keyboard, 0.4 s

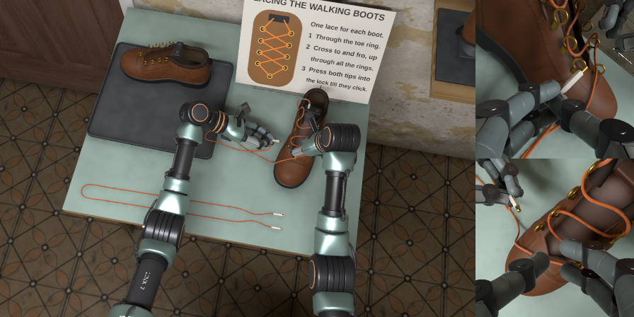R 190 1253 522, -23 93 28, 87 7 49, 8, tips 0 -13 145, 12 12 147, -12 12 147. L 99 1300 561, 86 50 -12, 15 -46 -87, 0, tips 0 3 146, 12 -4 148, -12 -2 146. Base. Camera 2144, 1 93 36, 100 -1 0

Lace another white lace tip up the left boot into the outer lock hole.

R> a5 f3 k1 L> d9 f13 e1 j1 thumb 0 1 0 index 0 -2 1
